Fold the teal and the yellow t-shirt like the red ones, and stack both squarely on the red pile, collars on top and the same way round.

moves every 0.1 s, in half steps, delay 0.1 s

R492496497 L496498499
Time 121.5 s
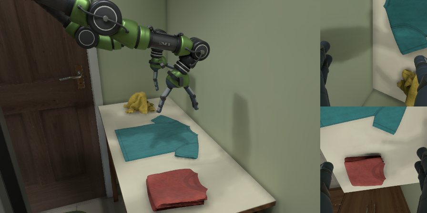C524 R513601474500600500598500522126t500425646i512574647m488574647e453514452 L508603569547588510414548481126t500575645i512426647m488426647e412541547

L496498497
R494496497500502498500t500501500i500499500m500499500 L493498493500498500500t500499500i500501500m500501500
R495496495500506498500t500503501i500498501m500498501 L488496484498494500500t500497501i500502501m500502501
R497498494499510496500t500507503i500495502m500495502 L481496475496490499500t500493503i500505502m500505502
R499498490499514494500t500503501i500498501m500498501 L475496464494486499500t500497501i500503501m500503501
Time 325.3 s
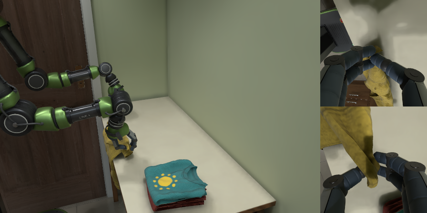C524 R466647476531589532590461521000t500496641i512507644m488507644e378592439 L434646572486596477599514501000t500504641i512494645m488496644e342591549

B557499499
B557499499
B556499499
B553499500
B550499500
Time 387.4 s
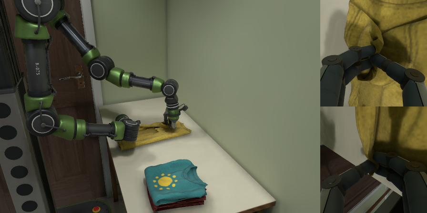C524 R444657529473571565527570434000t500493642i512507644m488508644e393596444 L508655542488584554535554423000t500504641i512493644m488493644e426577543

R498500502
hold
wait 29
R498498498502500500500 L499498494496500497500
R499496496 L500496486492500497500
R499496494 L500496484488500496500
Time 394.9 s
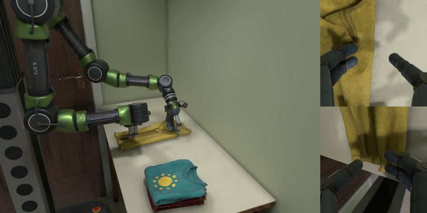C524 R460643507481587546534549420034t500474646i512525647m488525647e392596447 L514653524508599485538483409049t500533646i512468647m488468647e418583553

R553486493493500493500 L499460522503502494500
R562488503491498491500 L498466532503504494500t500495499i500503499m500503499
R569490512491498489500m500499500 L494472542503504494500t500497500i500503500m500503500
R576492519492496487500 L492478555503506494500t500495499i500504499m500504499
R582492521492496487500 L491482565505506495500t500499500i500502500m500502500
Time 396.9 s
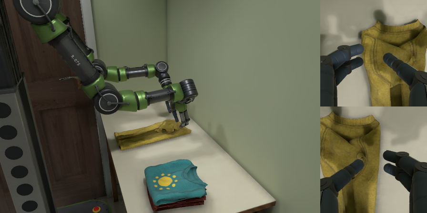C524 R521644527507597521554514417030t500476646i512523647m488523647e445587467 L513645562519598493521489403030t500523645i512477646m488477646e414586564

R528516534495496493500 L503510506t500501500
R519510523497498494500 L504508503502502498500
R510506516 L502504500502502498500
hold
R500500502 L498500500
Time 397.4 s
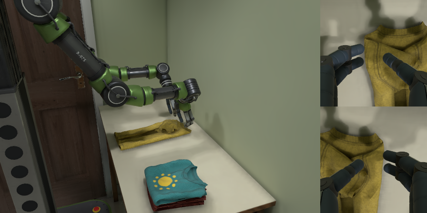C524 R527647533511598518556509418030t500476646i512523647m488523647e452582472 L514647563520598495519491402029t500523645i512477646m488477646e415585565

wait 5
R498498498 L498498498
hold
hold
R498496498 L498496498
Re504504503 Le502506500
Re504516503 Le500516500
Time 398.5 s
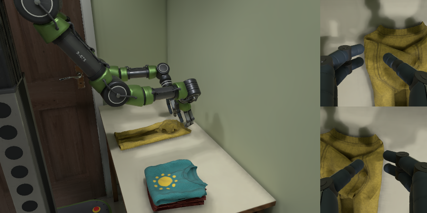C524 R527647533511598518556509418030t500476646i512523647m488523647e452582472 L515647563520598495519491402029t500524645i512477646m488477646e415585565

Re502526502 Le500528500
Re502536502 Le500536500
Re502542502 Le502542500
Re504544503 Le504544503
Re504544503 Le504546501
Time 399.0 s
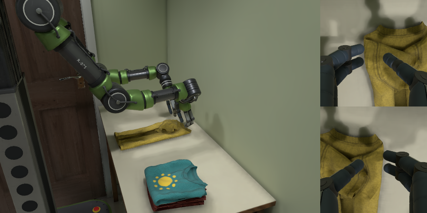C524 R527647533511598518556509418030t500476646i512523647m488523647e452588472 L515647563521598495519491402029t500524645i512477646m488477646e415591564

Re506542503 Le504544501
R498498500e506538503 Le504538501
Re506530503 L498498500e506532501
L498500500e506522501
R498500500 Le504512501
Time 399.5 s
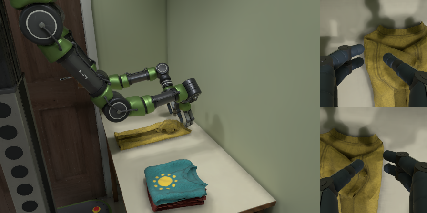C524 R527647533511598518556509418030t500476646i512523647m488523647e452598472 L514647563520598495519491402029t500524645i512477646m488477646e415600565

hold
hold
hold
R500498500 L500498500 B499500500
R502498500 L502498502 B498498501
R506498503 L506498503 B496496503
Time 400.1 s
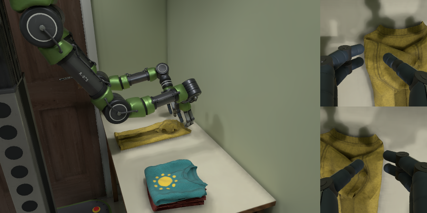C524 R527647533511598518556509418030t500476646i512523647m488523647e452599472 L514647563520598495519491402029t500524645i512477646m488477646e415602565

R508498503500502500500 L509498505500502500500 B494495504
R511498506 L515498506 B492494505
R515498508 L519498509500504500500 B491492505
R519498511500502500500 L521498511 B489491506
R521498509500504500500 L525498511 B489490507
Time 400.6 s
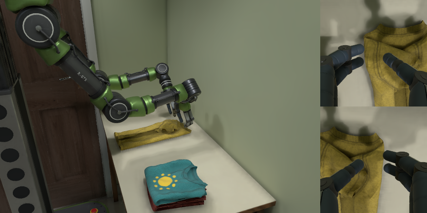C524 R526647533511598518557509418030t500476646i512523647m488523647e452598470 L514647562520598495519491402029t500524645i512477646m488477646e415600562

R521498509 L525498511500502500500 B489490508
R521498511500504498500 L525498511500504498500 B489490507
R521500511500504500500 L524500513 B488490507
R519498511500504500500 L522498513500504500500 B489491507
R517496508 L521498511 B491492506
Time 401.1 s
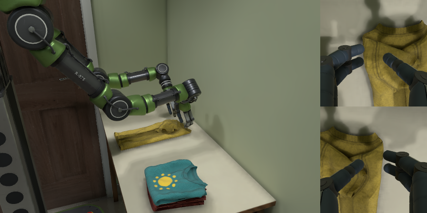C524 R526648532511598518556509418030t500476646i512523647m488523647e453594468 L514647562521598495519491402029t500524645i512477646m488477646e415596559

R515498508500502498500 L519498509500502500500 B492493505
R515500508 L515500508500502500500 B493494504
R509500505500502500500 L509498505 B495496503
L503498505 B498498501
hold
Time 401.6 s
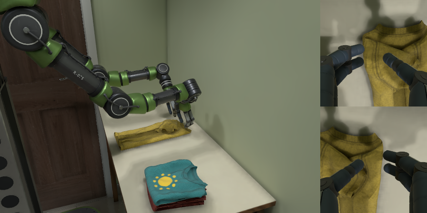C524 R527648532511598518556509418030t500476646i512523647m488523647e454591467 L514647562520598495519491402029t500524645i512477646m488477646e416591557

L500498502
hold
hold
hold
hold
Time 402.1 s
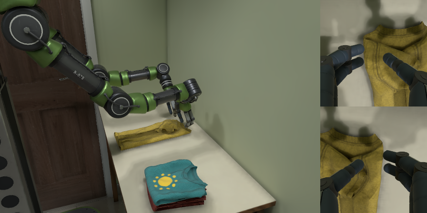C524 R527648533511598518556509418030t500476646i512523647m488523647e454591467 L514647562520598495519491402029t500524645i512477646m488477646e417591557

R498504500 L498504500
R498508502 L498510500
R498512502498500500500 L498512500502500502500t500496499i500502500m500502500
R498512502 L498512498t500500501i500499500m500499500
R498512500498500502500 L498512498t500497500i500502500m500502500
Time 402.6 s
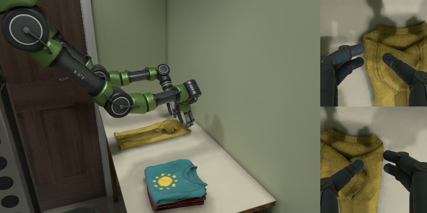C524 R527649533511598517556508418030t500476646i512523647m488523647e454591467 L514649562519598495519491402027t500522645i512478646m488478646e417591557

R496512499t500501500 L498512498t500502500i500500501m500500501
R496512499i500499500m500499500 L498512500t500501500
R496512499498500500500 L498512500502500502500i500499500
R498512502 L498512500
R498512502498500500500 L498512498
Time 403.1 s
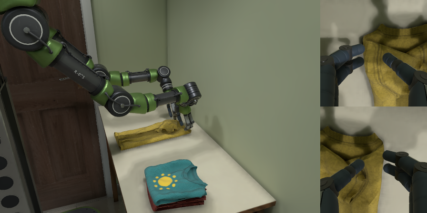C524 R527652533510598516556508418029t500477646i512522647m488522647e455590467 L515652562518598496519492402028t500523645i512478647m488478647e418590557

R498512502 L498512498
R498512500498500500500 L498512498
R498510500 L498512498502500502500
R498510500498500500500 L498512498
R496512501 L498512498i500501500
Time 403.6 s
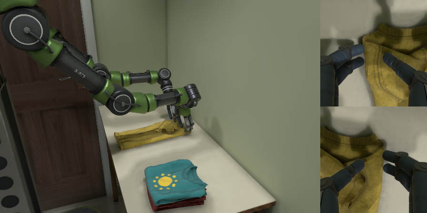C524 R527655533510598515556507418029t500477646i512522647m488522647e456589468 L515655562517598497520493402029t500523645i512477646m488478647e419589557

R496512501498500502500 L498512500
R496512501 L498510500
R498508500 L498508500500500502500
hold
hold
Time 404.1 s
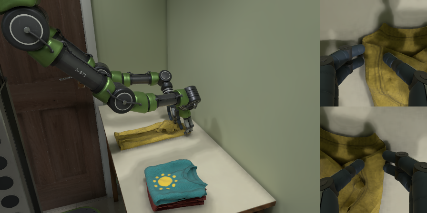C524 R526658534509599514556506417029t500477646i512522647m488522647e457587469 L515658562516599497520494402028t500523645i512478646m488478647e420588557

hold
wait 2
R498500500 L496500497502500500500
R498504500498502500500 L498504498
R498506500 L498506498
R498508500496500499500 L500506500502500502500
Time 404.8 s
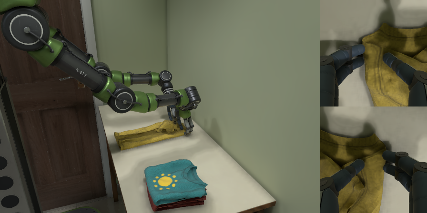C524 R527659534509599513556506417029t500477646i512522647m488522647e457587470 L515659562516599498520495402028t500523645i512478646m488478647e420588557

R498508500 L500506500
R498506502 L500506498502500502500
R498508500498500500500 L498506498
R498508500 L498508498502500502500
R498508500498500500500 L498508498502500502500
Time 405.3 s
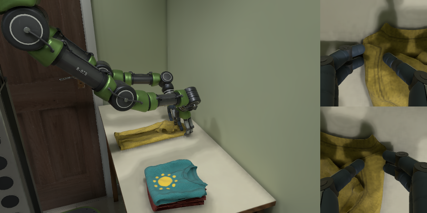C524 R527660534510599511556504417028t500477646i512522647m488522646e458586471 L515660562514599499520496402028t500523645i512478646m488478647e422586557

R498508500498500502500t500501500 L498506498502500502500m500501500
R498506500498500502500t500505499i500497500m500497500 Lt500496499i500503499m500504499
Rt500510497i500493498m500493499 Lt500491497i500507498m500508498
R496506499498500500500t500516494i500488496m500488497 L498506498502500500500t500485494i500511496m500512496
R494506501t500520491i500484494m500484494 L496504497t500480492i500515495m500516495
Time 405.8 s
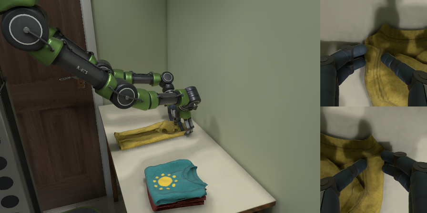C524 R527661534509599510556503417018t500483644i512518646m488519645e459584472 L515661562513599500520497402019t500518644i512482645m488483645e423585557

Rt500515494i500488496m500487496 L496502497t500483492i500514495m500514495
R496502499t500508497i500492498m500492498 L496500497t500488496i500510497m500510497
R496502499t500506498i500494499m500494499 L498502498t500496500i500505500m500505500
R496504499498500500500t500507497i500493498m500493498 L498502498502500500500t500501502i500500501m500500501
R496506499t500508497m500492498 L498506498t500502502i500500501
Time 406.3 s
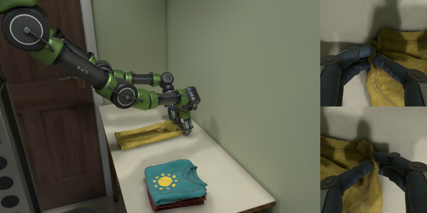C524 R527661535510599509556502417002t500492641i512510644m488511644e459584472 L515661561513599501520498402000t500507641i512491644m488491644e423585557

Rt500510496i500491497m500490497 Lt500499501i500502500m500502500
R496506501t500513494i500489496m500488496 L498506498t500497500i500504500m500503500
R496506501498500500500t500514493i500488495m500487495 L501506496502500502500t500494498i500507498m500506499
Rt500515493i500488495 Lt500489495i500511496m500510497
R496506501i500487495m500486495 Lt500486493i500513494m500513495
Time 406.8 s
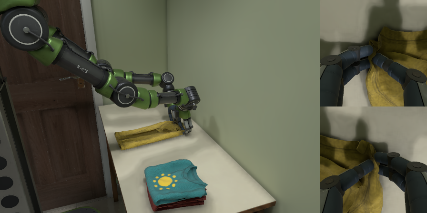C524 R527661535510599507556501417000t500493641i512509644m488511644e460583473 L516661561512599502520500402000t500507642i512491645m488491644e424585556

L498504498t500485492i500514493m500514494
R496506501 Lm500514494
R496506501500500498500t500515492 L496506497502500500500t500485492
Ri500486494 L497506495i500514494
R496504501
R496504501500500500500m500485494
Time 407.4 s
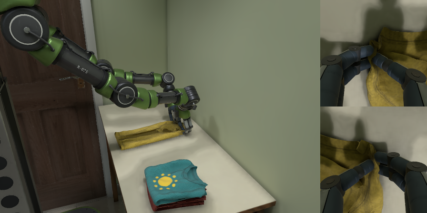C524 R527661535511599507556500417000t500493641i512509644m488511644e459583473 L516661561512599503520501402000t500506641i512492644m488492644e424584556

hold
R496506501
hold
hold
R496506499
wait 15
R496502499 L496504497
R496500499 L496500497498500498500
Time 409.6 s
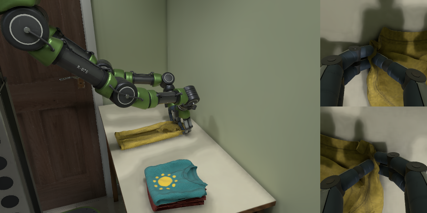C524 R527661535511599507556500417000t500493641i512509644m488511644e459583473 L516661561512599503520501402000t500506641i512492644m488492644e424584556

R494492499502502498500 L496492497499500496500
R492482497505502495500 L494482497499498494500
R490472497507502493500 L492472497499498492500m500514494
R489462494507502493500t500511495i500491496m500489496 L488462496499498490500t500489495i500510496m500510496
R487456494509502491500t500505498i500495498m500494498 L486456496500498486500t500495498i500505498m500506498
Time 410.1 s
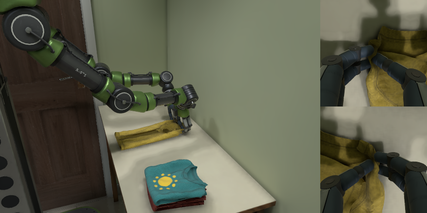C524 R526658535513599509555500417000t500493641i512509644m488511644e455588471 L515658561516599503521499402000t500506642i512492645m488492644e420588555

R485452492510502487500t500504499i500497499m500495499 L482452496502498484500t500496499i500504499m500504499
R479448489512500484500i500496499 L477448491503500480500
R472444486513500480500 L471444488505500478500i500505498m500505498
R464442483513500478500 L464442485508502475500t500494498i500507498m500506498
R458444482513500478500t500508497i500493497m500493497 L458444482508502475500t500491496i500509496m500508497
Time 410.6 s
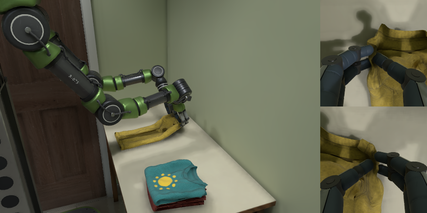C524 R522647533524595517555501416001t500492642i512509645m488511645e445597465 L512647559529596505521499402000t500507642i512491645m488492645e409598552

R456448482513498478500t500510495i500491496m500491496 L456450480508502475500t500489495i500511495m500510496
R456456482513498478500t500512494i500489495m500489495 L456456480508500475500t500487493i500513494m500512495
R458464482511498475500t500510496i500491497m500490497 L458464482508500475500t500484491i500514493m500514493
R458472480511500475500t500509497i500492497m500492497 L458470482508502475500t500486492m500513494
R458474480511500475500t500505498i500495498m500494498 L460474482509502475500t500491496i500508496m500508496
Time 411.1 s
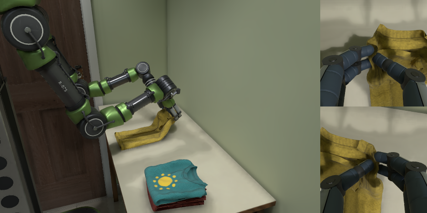C524 R514637530541588526556499417000t500492642i512509645m488510646e431607456 L503637555547588510520500402000t500506642i512492645m488493645e393607548

R458476480511500475500t500506498i500494498 L458476482509500475500t500495498i500505498m500506498
R458478482511498475500 L458478482510500473500
R458480482511498475500 L456480482510500473500
R458482482511500475500m500493498 L458484482509502475500
R458484482509500475500 L458486480509502475500
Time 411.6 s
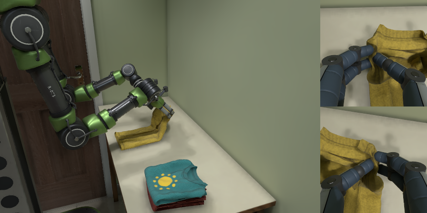C524 R505632526556576534556496417001t500492643i512509646m488511646e416612448 L494632552563576516520504402000t500507643i512491646m488492645e376612543

R460488480509500475500m500493497 L460488480509500475500
R460490480511500475500t500507497 L460490482509500475500
R462494483511500475500m500493497 L462494485509500475500
R462498485511498475500 L462498485509500475500
R466504485511498475500 L466504483509500475500
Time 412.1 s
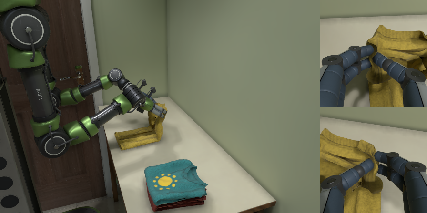C524 R497630522568562539554493416001t500492643i512509646m488510646e401614438 L486630548576562520520507402000t500507643i512491646m488492645e359614539

R468510485511500475500 L468508483512500473500
R470514486509500475500 L470514486512500473500
R470518486509500475500 L470518486512500473500
R470522486510500473500 L470522486509500475500
R470526486511500475500 L470526486509500475500
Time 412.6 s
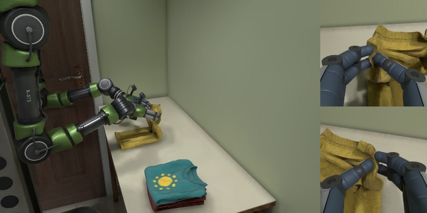C524 R491632519578545544553489416001t500492643i512509646m488510646e389613429 L480632545586544525522511403000t500507643i512491646m488492645e344613537

R468530485511500475500 L470528486509500475500
R468530483511500475500 L468530485511500475500
R464534483509500477500 L464534485509500477500
R462534483509500479500 L460536482509500479500
R460536482507500481500 L460538482509500481500
